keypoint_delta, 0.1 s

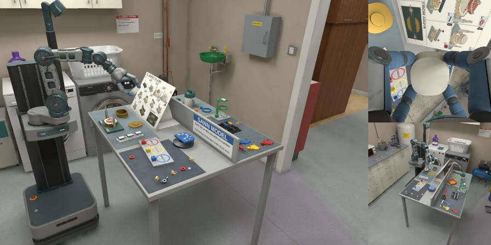R -293 527 1530, 71 71 1, 66 -65 -38, 70, tips 0 -44 157, 44 0 157, 0 45 157, -45 0 157. Base. Camera 1667, 1 44 90, 100 -3 0

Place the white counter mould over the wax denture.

R500500500510490494490510505t500511497i482500495m500481495r519500495 B493500500
